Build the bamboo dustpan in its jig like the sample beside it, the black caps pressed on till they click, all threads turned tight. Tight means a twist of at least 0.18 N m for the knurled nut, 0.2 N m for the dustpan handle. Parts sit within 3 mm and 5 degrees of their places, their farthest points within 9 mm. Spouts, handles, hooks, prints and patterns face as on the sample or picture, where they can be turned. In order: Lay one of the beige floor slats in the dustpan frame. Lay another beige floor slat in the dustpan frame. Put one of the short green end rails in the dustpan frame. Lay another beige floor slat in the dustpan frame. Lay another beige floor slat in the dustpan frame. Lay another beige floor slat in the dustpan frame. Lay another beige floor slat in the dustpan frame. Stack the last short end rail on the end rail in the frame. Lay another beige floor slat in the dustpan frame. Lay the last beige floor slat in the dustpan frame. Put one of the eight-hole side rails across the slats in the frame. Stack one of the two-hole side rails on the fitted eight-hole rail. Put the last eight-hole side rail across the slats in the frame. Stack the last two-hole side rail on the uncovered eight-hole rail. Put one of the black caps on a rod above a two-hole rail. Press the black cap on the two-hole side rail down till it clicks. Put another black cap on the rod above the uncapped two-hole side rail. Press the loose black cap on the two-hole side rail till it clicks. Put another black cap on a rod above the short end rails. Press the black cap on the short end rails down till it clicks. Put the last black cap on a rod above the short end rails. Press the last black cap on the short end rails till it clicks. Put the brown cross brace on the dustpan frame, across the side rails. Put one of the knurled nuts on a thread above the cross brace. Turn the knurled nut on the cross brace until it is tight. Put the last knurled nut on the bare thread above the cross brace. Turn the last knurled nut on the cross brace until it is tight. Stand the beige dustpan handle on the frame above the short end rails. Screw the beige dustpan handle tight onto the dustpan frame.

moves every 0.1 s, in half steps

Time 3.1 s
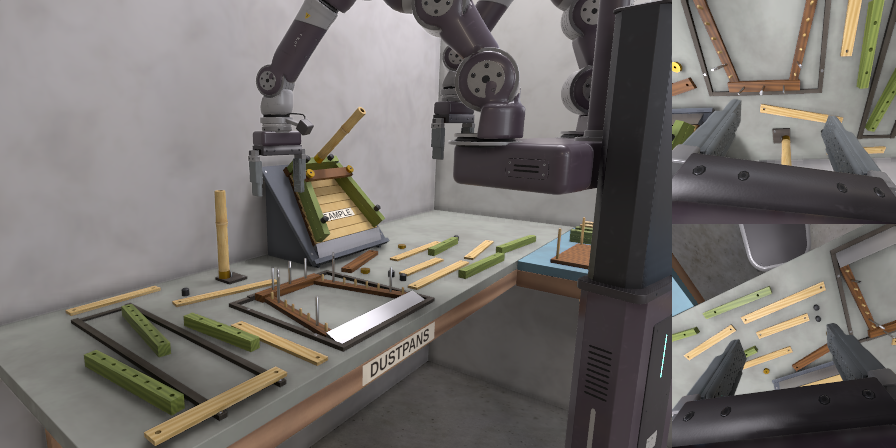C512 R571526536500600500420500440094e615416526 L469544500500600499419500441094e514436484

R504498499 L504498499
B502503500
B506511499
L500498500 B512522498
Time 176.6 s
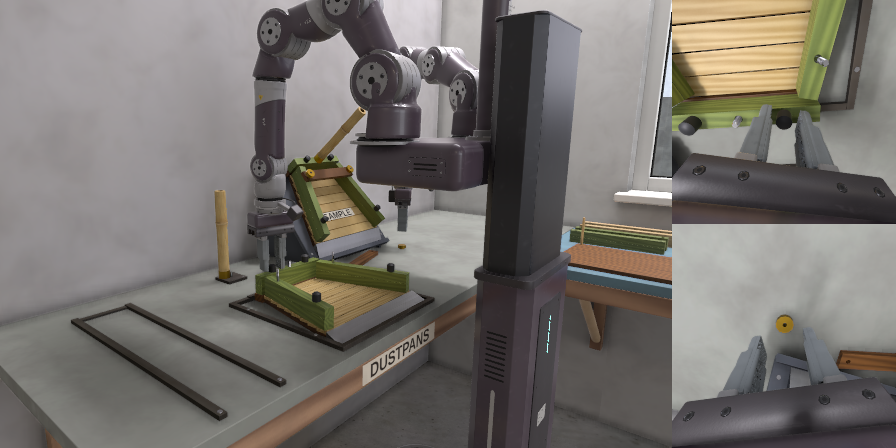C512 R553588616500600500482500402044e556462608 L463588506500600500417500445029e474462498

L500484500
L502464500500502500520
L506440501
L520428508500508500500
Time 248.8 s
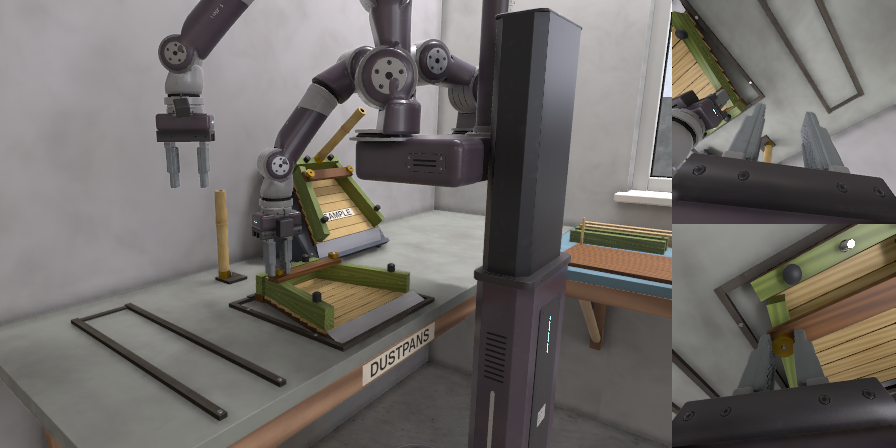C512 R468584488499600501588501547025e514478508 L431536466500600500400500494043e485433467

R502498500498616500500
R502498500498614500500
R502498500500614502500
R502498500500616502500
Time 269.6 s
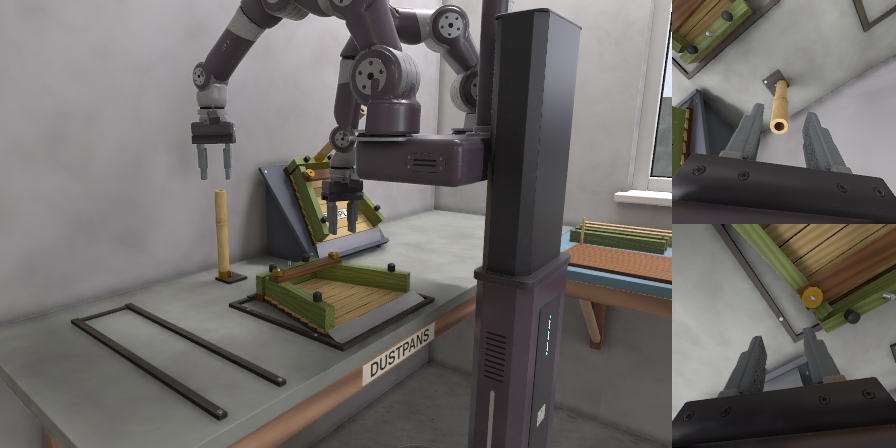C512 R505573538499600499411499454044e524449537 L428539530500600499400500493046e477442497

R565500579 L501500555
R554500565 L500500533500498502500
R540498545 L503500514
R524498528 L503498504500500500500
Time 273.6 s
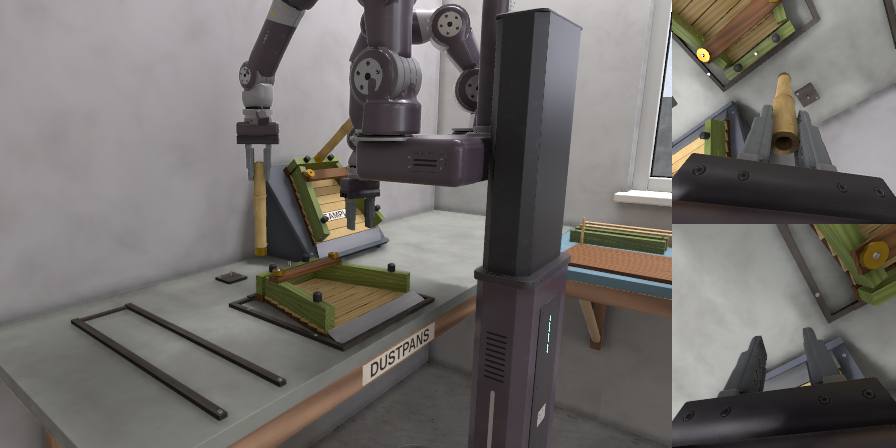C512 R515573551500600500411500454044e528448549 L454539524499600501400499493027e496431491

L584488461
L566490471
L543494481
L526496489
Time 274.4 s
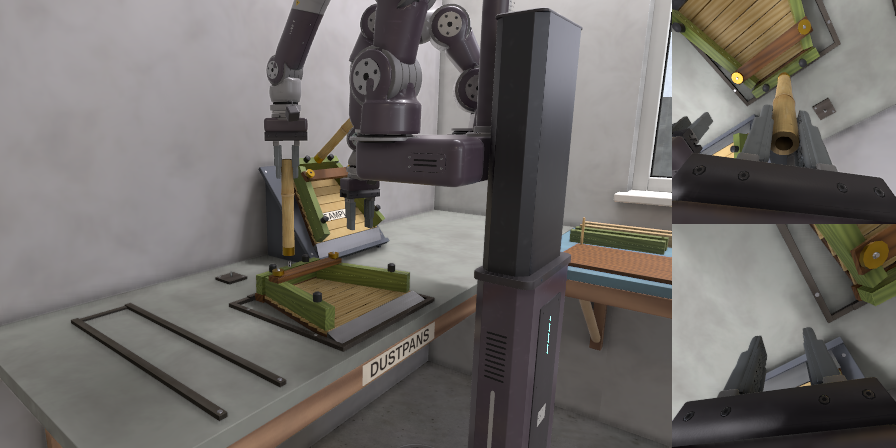C512 R515573551500600500411500454044e528448549 L472537516500600500400500493027e505426485

Re508502498 L502512500498502498500e493512507
Re508502498 L504516499e488508513
Re506500499 L502514502e487500515
Re506502499 L504514499e488502513
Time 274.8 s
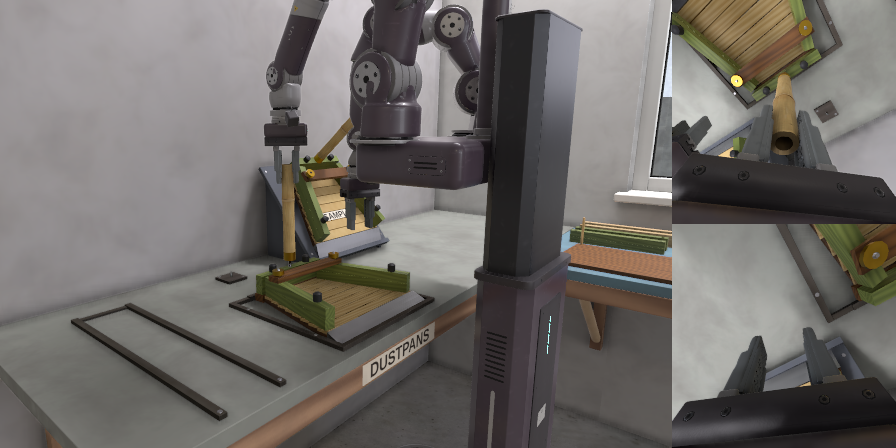C512 R515573551499600500411500454044e529448549 L472540516501600499400501494027e503428487

L502508500
L502504500
hold
hold
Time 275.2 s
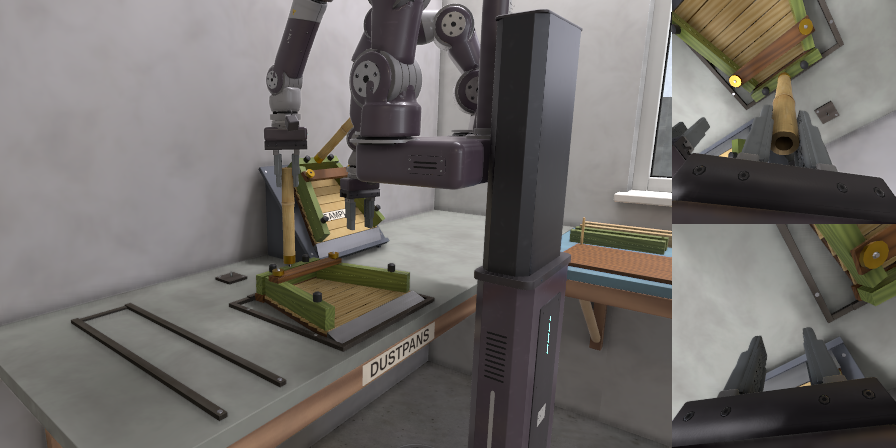C512 R515573551500600500411500454044e530448549 L472542516501600499400500494027e502428488

hold
L502500500
L502504500
L504506499
L504504499500506500500
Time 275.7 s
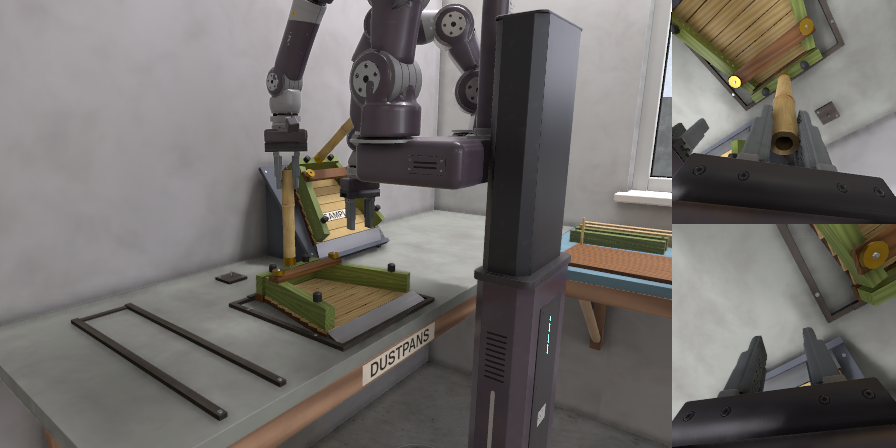C512 R515573551500600500411500454044e530448549 L472543516500600499400500494027e502429488

L502500500500540500500
L502498500502576500500
L502498500502596500500
L502498500502598500500
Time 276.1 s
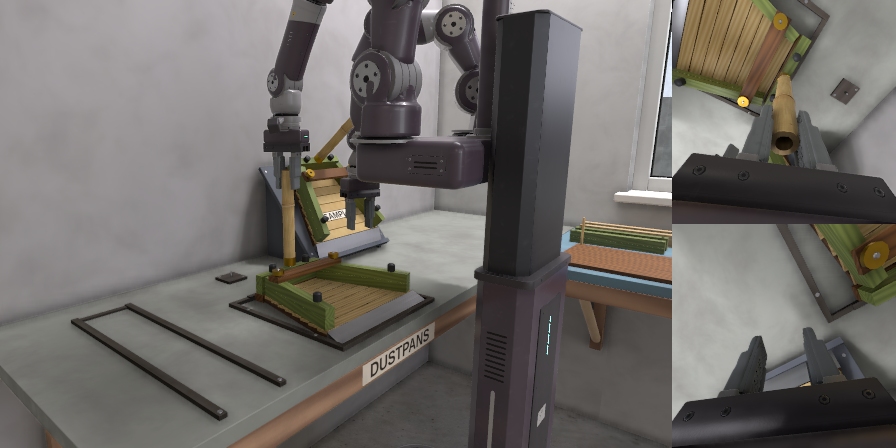C512 R515573551500600500411500454044e530448549 L472543516500600499411501546027e502429488

L502498500502600500500
L502498500502600500500
L502498500502600500500
L502498500502600498500
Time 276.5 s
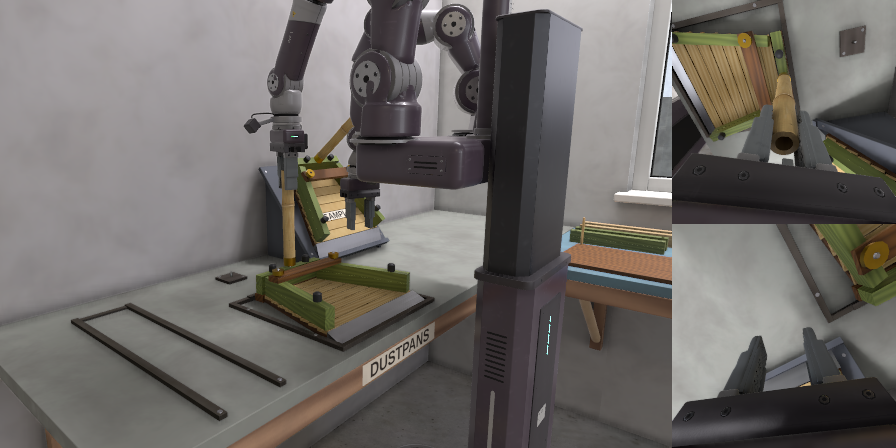C512 R515573551500600500411500454044e530448549 L472543516500600499463501593027e502429488

L502498500502600498500
L500498500502598500500
L500498500500600500500
L500498500502594500500
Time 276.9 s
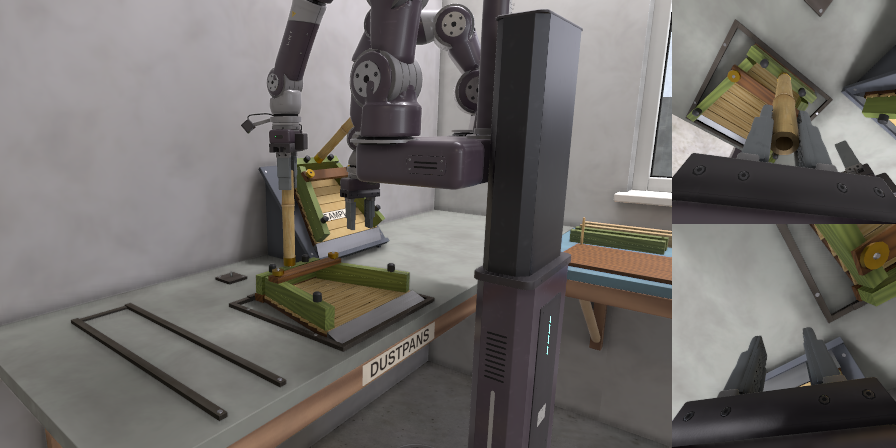C512 R515573551500600500411500454044e530448549 L472543516500600499533501594027e501429489

L502498500502560500500
hold
L502498500500504500500
hold
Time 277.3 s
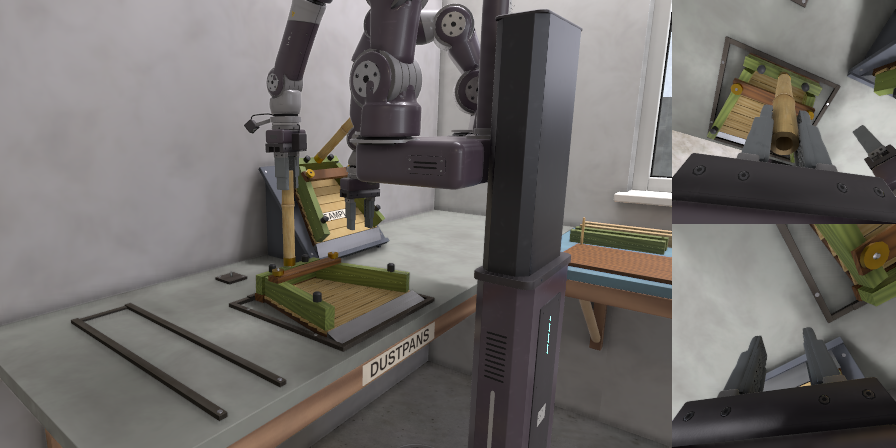C512 R515573551500600500411500454044e530448549 L472543516500600499549500587027e501428489

hold
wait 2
L502498500500500500510
L502498500500500500508
hold
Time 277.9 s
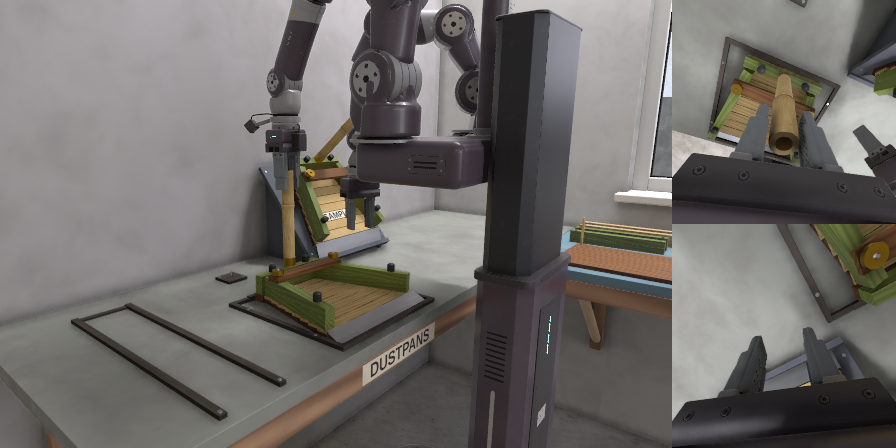C512 R515573551500600500411500454044e530448549 L472543516500600499550500587035e501428489

hold
L502500500500474500500
L502500500500430500500
L502498500500398500500
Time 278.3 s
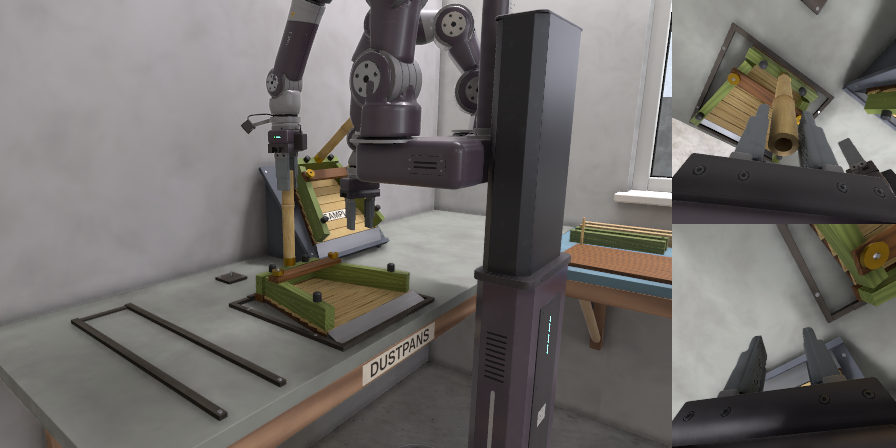C512 R515573551500600500411500454044e530448549 L472543516501600499520500598035e501429489

L502498500500388500500
L502498500500386500500
L504498499498384500500
L504498499498384500500
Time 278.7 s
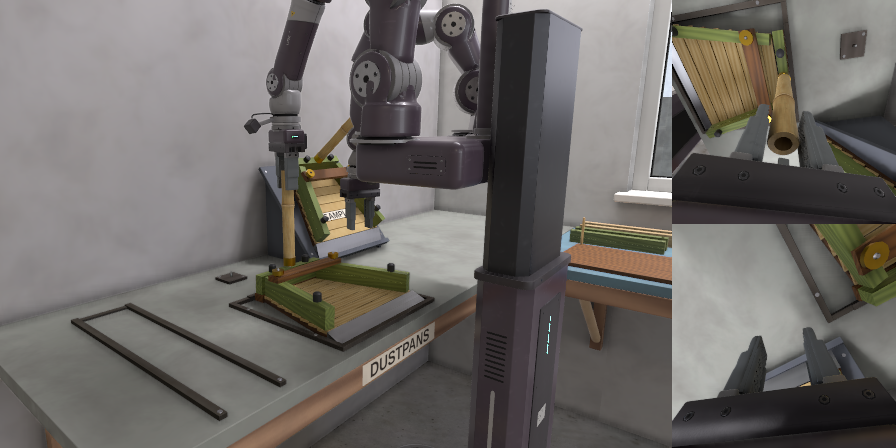C512 R515573551500600500411500454044e530448549 L472543516501600499442501581035e501428489

L502498500498386502500
L502498500500386502500
L502498500500384500500
L502498500500384500500
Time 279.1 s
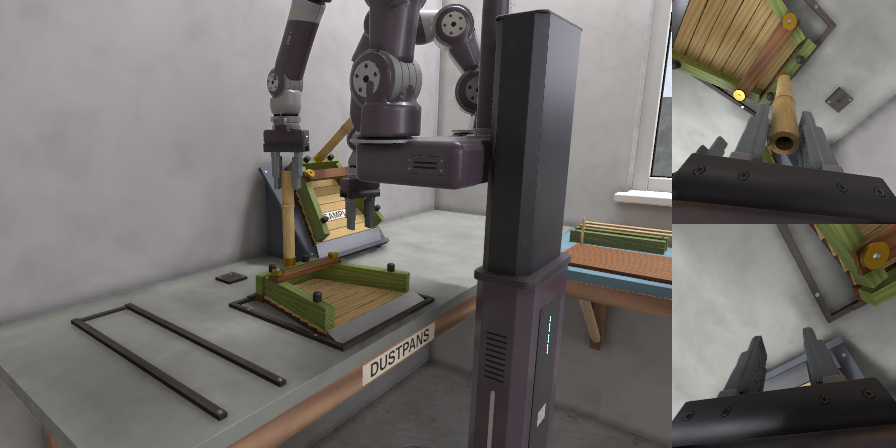C512 R515573551500600500411500454044e530448549 L472543516500600499401500512035e501428489

L502498500500384500500
L502500500500386500500
L502500498500386500500
L502498498498386500500
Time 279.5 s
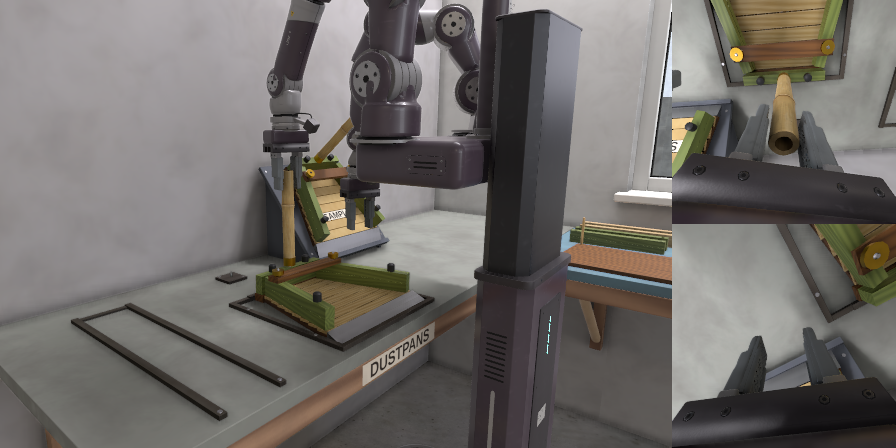C512 R515573551500600500411500454044e530448549 L472543516500600499423500436035e500428489

L504498499498384500500
L502498500500384500500
L502498500500384502500
L502498500500386502500
